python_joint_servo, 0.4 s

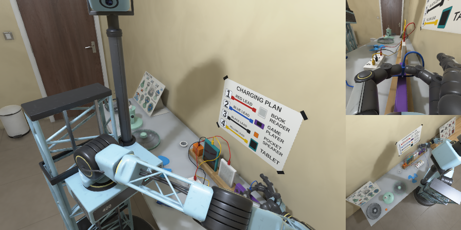R joints -10 82 42 68 21 94 -42, 486 509 129, -95 29 -10, 29 96 3, 2, tips 0 -15 158, 30 93 176, 0 11 159, -30 93 176. Torso joints 500. Base. Camera 670 -240 940, -59 63 -52, 72 69 2
arm.servo_j([-0.174, 1.427, 0.726, 1.188, 0.370, 1.646, -0.732])
arm.gripper.move(0.002)
arm.move_thumb(0.000, -0.015, 0.158)
arm.move_index(0.030, 0.093, 0.176)
arm.move_middle(0.000, 0.011, 0.159)
arm.move_ring(-0.030, 0.093, 0.176)
torso.move(0.500)
base.move(0.000, 0.000, 0.000)

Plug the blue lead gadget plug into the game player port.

arm.servo_j([-0.169, 1.426, 0.725, 1.193, 0.372, 1.633, -0.735])
arm.gripper.move(0.000)
arm.move_thumb(0.000, -0.007, 0.153)
arm.move_middle(0.000, -0.001, 0.153)
arm.move_ring(-0.030, 0.093, 0.177)
